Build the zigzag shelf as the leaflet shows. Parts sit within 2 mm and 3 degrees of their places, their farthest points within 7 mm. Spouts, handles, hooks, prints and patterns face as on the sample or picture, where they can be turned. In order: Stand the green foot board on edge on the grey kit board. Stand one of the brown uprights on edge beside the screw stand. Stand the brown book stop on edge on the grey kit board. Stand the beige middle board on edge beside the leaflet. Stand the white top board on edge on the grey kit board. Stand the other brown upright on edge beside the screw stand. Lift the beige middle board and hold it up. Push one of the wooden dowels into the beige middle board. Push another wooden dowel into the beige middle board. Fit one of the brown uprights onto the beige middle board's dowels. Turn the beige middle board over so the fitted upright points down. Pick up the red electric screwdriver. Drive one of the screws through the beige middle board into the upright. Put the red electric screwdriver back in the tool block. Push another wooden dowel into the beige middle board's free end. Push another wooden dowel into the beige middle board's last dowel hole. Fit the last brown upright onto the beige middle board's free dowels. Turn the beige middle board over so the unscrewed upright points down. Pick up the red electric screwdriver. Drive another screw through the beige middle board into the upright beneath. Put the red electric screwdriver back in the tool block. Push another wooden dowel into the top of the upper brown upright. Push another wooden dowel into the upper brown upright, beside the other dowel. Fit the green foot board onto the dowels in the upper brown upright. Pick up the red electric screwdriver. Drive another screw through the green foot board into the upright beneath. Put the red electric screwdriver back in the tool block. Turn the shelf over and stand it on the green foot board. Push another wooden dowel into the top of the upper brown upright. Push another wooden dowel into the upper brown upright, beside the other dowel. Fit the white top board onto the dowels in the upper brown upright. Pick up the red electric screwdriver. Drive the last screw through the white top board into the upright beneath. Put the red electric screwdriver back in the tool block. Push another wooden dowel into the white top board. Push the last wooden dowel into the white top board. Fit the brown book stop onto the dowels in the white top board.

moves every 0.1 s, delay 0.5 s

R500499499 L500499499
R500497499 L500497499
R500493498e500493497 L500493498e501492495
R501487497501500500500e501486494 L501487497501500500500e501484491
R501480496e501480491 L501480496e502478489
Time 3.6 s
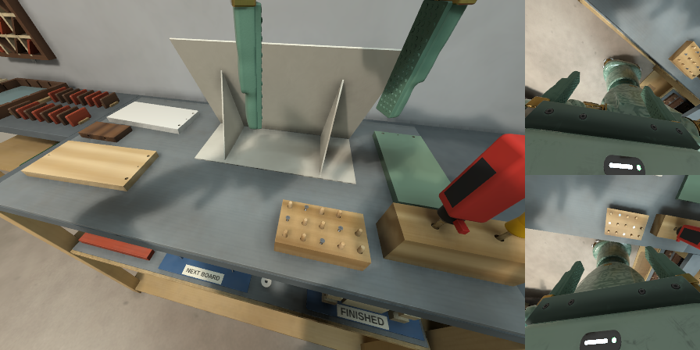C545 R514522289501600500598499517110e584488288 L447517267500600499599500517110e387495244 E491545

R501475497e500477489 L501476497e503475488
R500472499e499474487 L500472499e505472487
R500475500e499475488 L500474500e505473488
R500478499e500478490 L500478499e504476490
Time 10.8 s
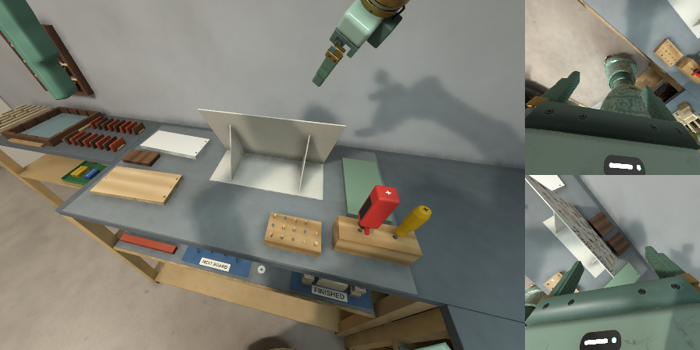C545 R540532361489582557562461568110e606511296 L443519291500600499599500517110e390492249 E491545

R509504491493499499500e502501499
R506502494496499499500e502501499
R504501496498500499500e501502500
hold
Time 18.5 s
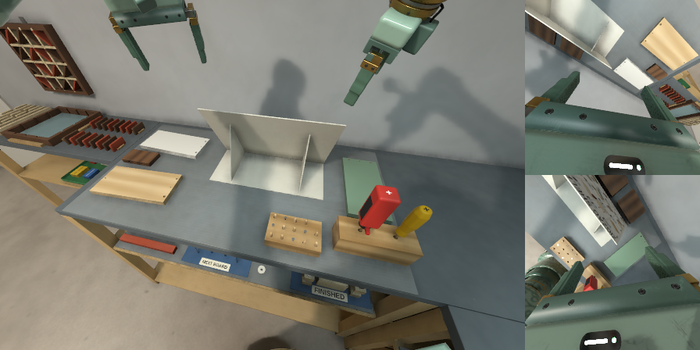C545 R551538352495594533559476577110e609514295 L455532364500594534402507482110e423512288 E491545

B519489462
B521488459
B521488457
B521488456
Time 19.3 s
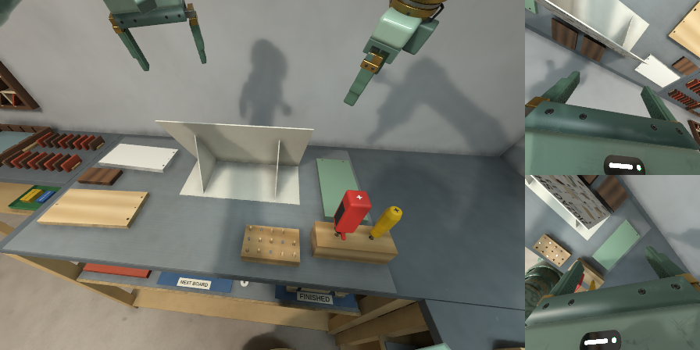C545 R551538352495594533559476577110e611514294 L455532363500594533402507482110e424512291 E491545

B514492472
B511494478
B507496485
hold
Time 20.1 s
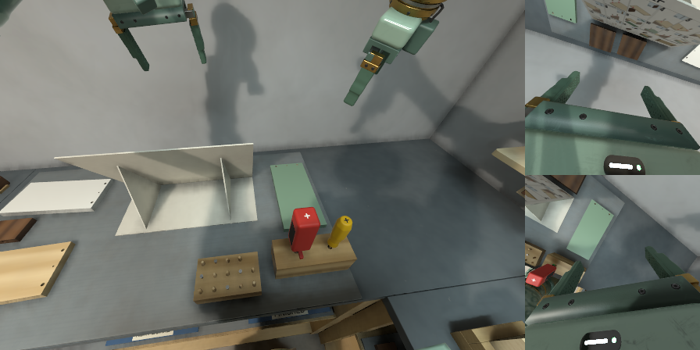C545 R551538352494594533559476577110e610514294 L455532363500594533402506482110e423512289 E491545

hold
hold
L500503499
L500508499
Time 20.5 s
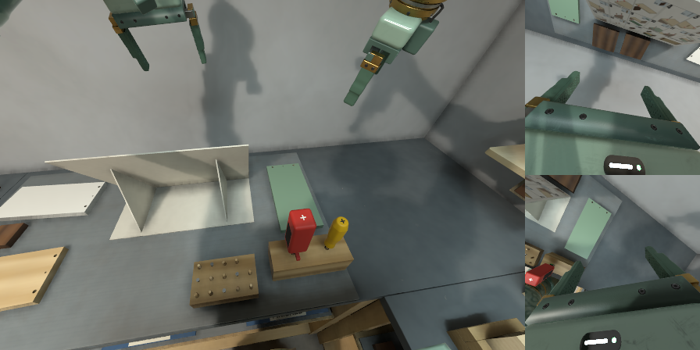C545 R551537352495594534559476577110e609514295 L455532363500594534402507482110e422512288 E491545

L500515500
L499520500
L499525499
L499527499
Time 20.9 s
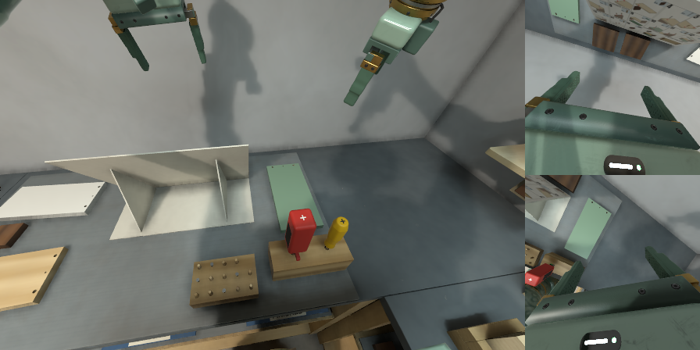C545 R551538352495594533559476577110e609514295 L454532363500594534402507482110e422512288 E491545

L500526500
L500522500
L500516499
L500511499
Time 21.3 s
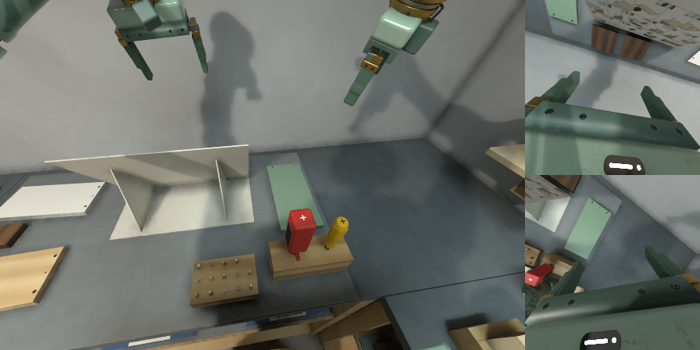C545 R551538352495594533559476577110e609514295 L454539363500594534402507482110e418517289 E491545

L500505499
hold
hold
hold
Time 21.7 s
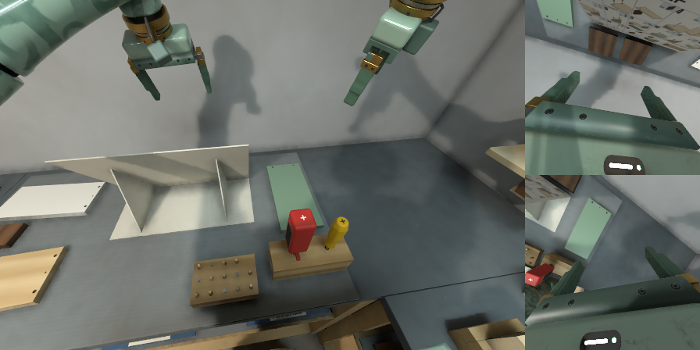C545 R551538352495594533559476577110e609514295 L454550363500594534402507482110e415523289 E491545

hold
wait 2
R498505502500502501500 L498501493499500500500
R494513506500504502500 L496503485497500500500
R489524512501507503500 L493506473494500500500
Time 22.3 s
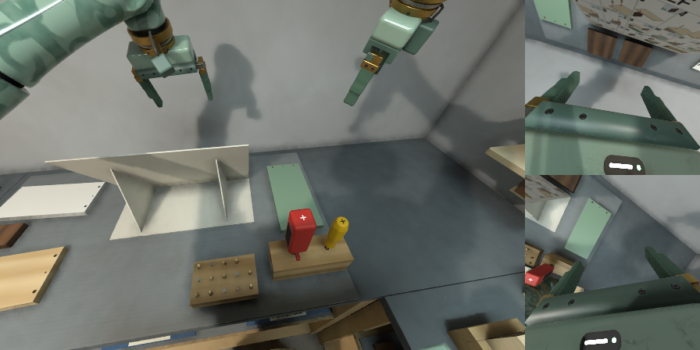C545 R551538352495594533559476577110e609514295 L454552363500594534402507482110e414524289 E491545

R486533517502510503500 L491509463492500500500
R483541520502512504500 L489511453490500500500
R481544522502513506500 L487512448489500500500
R480547523502514506500 L486512446489500501500
R480547524502514506490 L487512447488500500500
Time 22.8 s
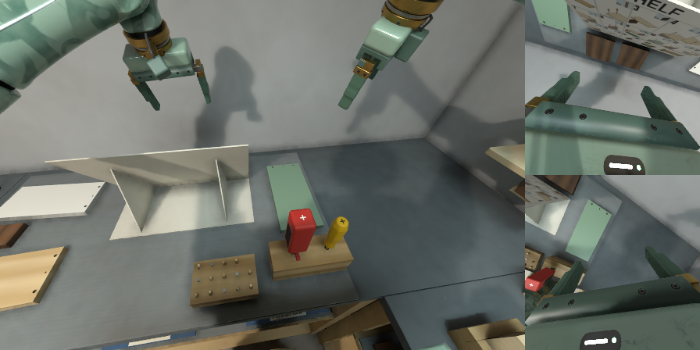C545 R548543355494594534564477573110e608516297 L453553357500595530402506482110e410524287 E491545

R480547524502513506500 L488515449488500500500
R480547524502514507500 L489518454489500500500
R480547524502514507500 L492522464492500500500
R481547524502514506500 L495524476494500500500
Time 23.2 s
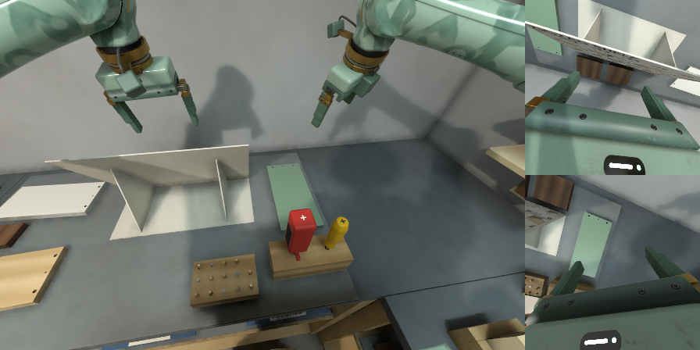C545 R541562364494593537578481559110e603524303 L448558337500599517402503481110e397524279 E491545

R481547524502513506500 L497522487
R481546524503513507500 L499517495
R482543522503512507500 L500509499
R484537519502511506500
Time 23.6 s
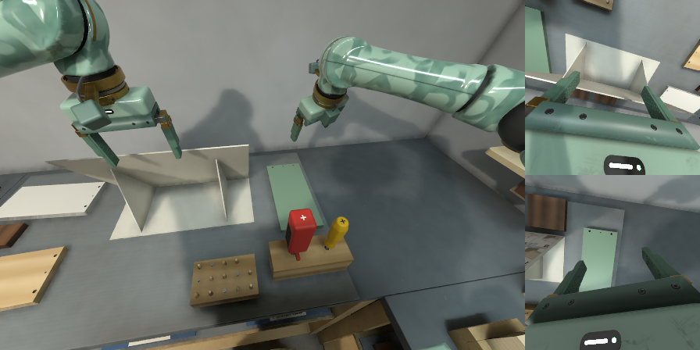C545 R531585375494591540591489540100e595534309 L443567317500600502402501481110e388525272 E491545

R488527515502509504500
R492517510502506503500
R497508505
hold
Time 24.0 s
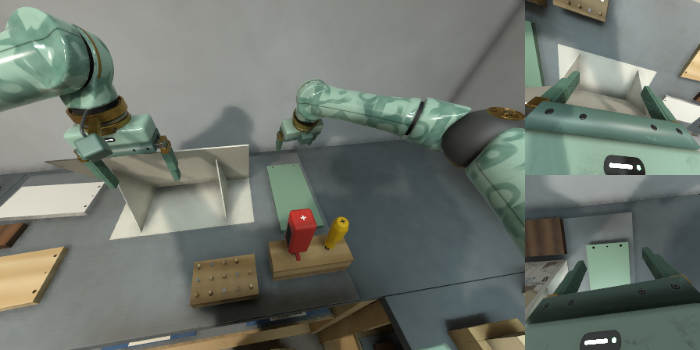C545 R524602383493590543597496525100e584545313 L443573315500600500402500481110e386529271 E491545

R500499500
hold
L500500499
hold
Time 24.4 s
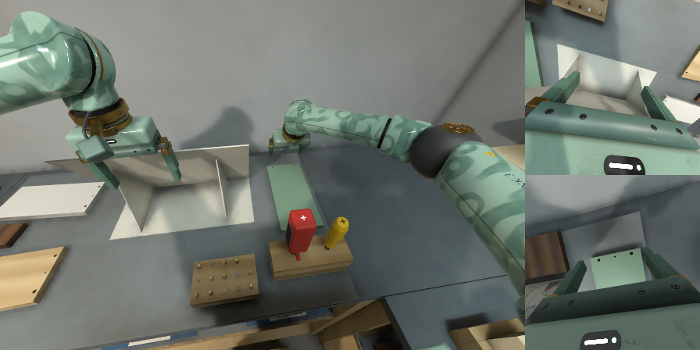C545 R520611388493589545599500516100e577551314 L443573315500600500402500481110e386529271 E491545

hold
hold
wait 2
R501499499
hold
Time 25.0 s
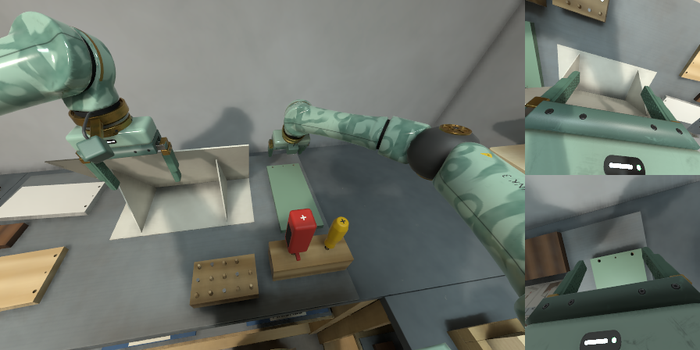C545 R520611388493589545599500516100e577551314 L443573315500600500402500481110e386529271 E491545

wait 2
R500507499
R500517498
R501526497
R501529496e498511498
R501524497
R501517498
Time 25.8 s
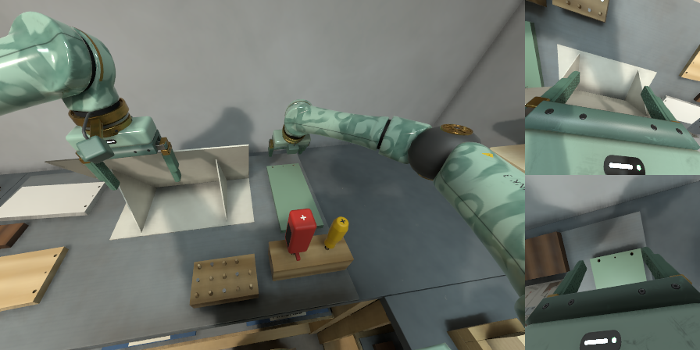C545 R520611388493589545599500516100e578551314 L443573315500600500402500481110e386529271 E491545

R500512499
R500510499
R500507500
R501507499499500500500
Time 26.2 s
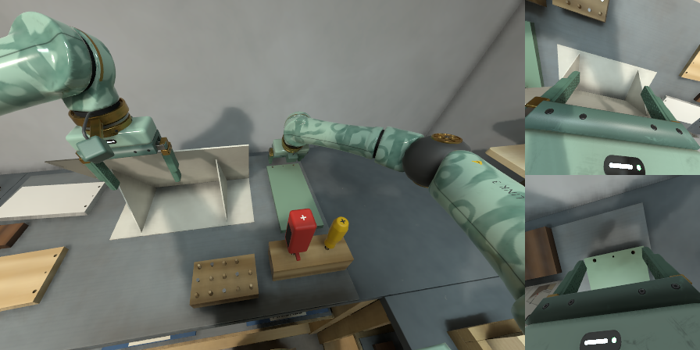C545 R520622386493589545599500516100e576556314 L443573315500600500402500481110e386529271 E491545

R501508499
L500500501
hold
hold
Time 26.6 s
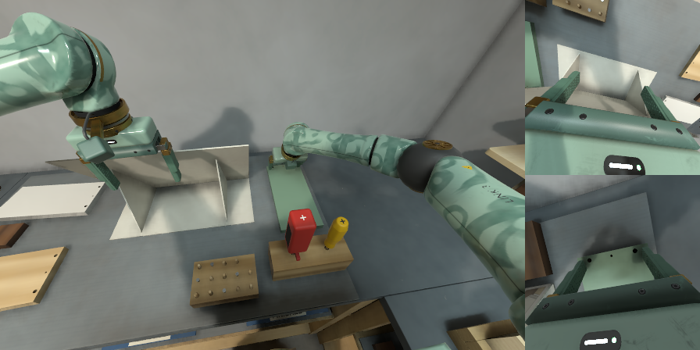C545 R520626387493589546599500516100e576558314 L443573315500600500402500481110e386529271 E491545

R499508499499498500500
R498508499499496500500
R495508499498492500500
R493509499497489500500
R491509498497486500500
R491509496497485499500
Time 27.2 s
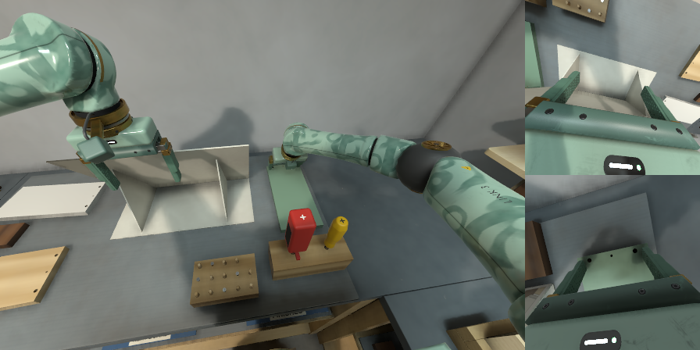C545 R520626387493589546599500516100e576558314 L443573315500600500402500481110e386529271 E491545

R491509495497484499500
R491509494497484499500
R491509493497484499500
R492509493497484499500
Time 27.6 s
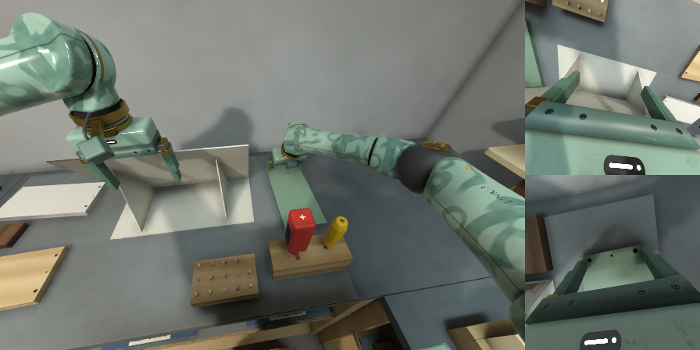C545 R518626387488589543596500527100e575559314 L443573315500600500402500481110e386529271 E491545

R492509492497484498500
R492509491497484498500
R492510489498484498500
R492510488498484499500
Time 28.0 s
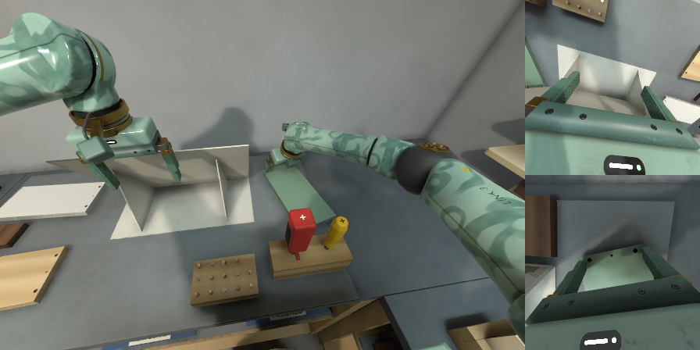C545 R514627385479591537587500549100e575560314 L443573315500600500402500481110e386529271 E491545

R492510486498484498500
R491510485498484498500
R491510484498484498500e497502501
R492510484498485497500
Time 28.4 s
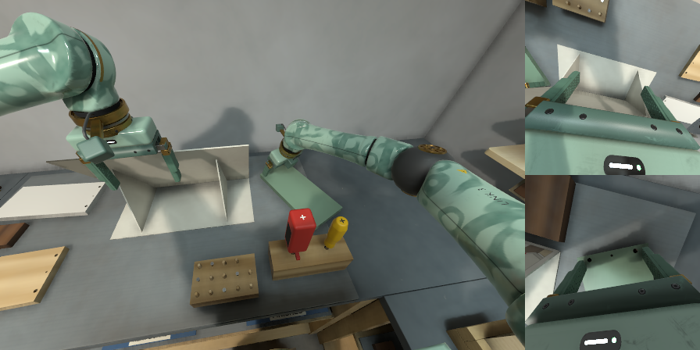C545 R512627383475592530576500565100e574560313 L443573315500600500402500481110e386529271 E491545

R495510489498490498500
hold
hold
hold
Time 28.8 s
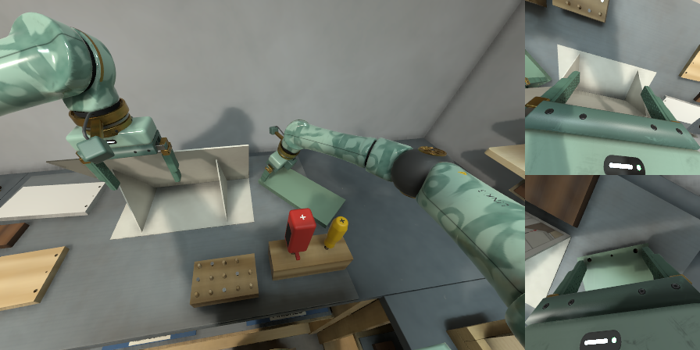C545 R508627378470592523561500579100e574561313 L443573315500600500402500481110e386529271 E491545

R496510491499493499500
R493511485499486499500
R493511482499484498500
R494511481499484497500
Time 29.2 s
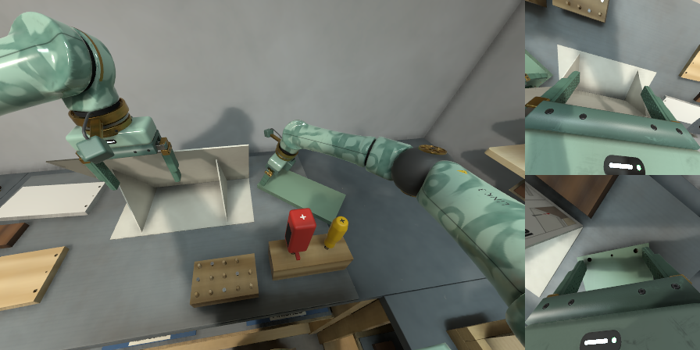C545 R507627375469593519552500585100e574560314 L443573315500600500402500481110e386529271 E491545

R495511480499484497500
R496511480499483497500
R497511480499483497500
R497512479499484497500
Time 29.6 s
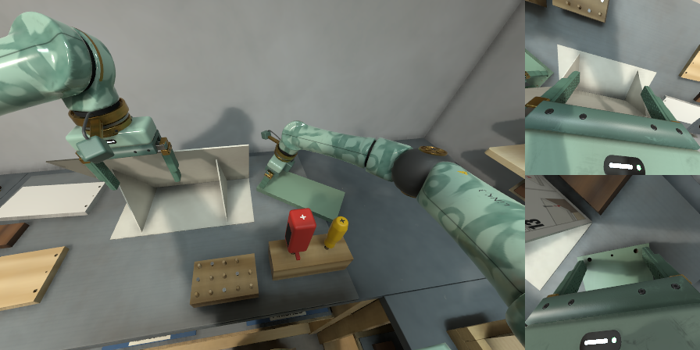C545 R505627371467593515540500592100e574561313 L443573315500600500402500481110e386529271 E491545

R499512476499484494500
R500513472499484490500
R502513466500483492500
R504513460500484496500
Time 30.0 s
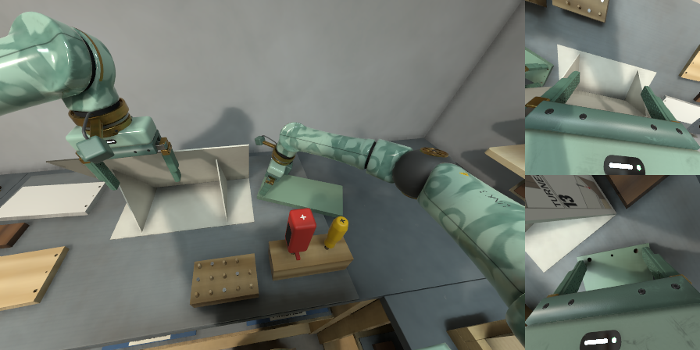C545 R503627363467594506519500598100e575562313 L443573315500600500402500481110e386529271 E491545

R506513456500484498500
R507513454500484498500e519504494
R507514456500485499500e517504494
R507514462500487499500
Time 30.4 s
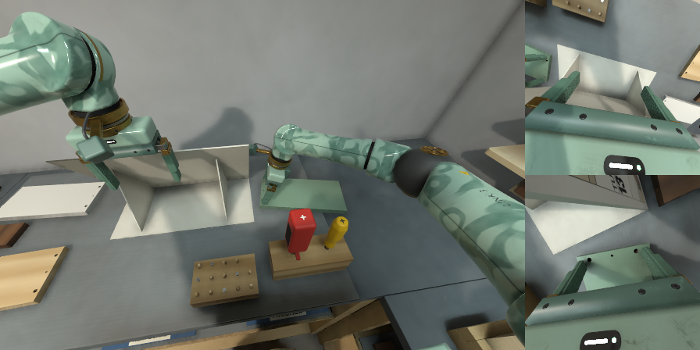C545 R502627351475597499494500600099e576561313 L443573315500600500402500481110e386529271 E491545

R507514472500490499500
R505514481500494499500
R503514490
R502514494
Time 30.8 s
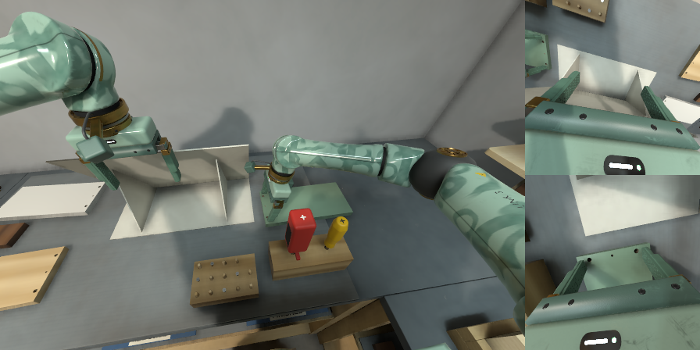C545 R504626336476597494476500597099e584560311 L443573315500600500402500481110e386529271 E491545

R502514495500499500500
hold
hold
R502511496 L507502500500497500500
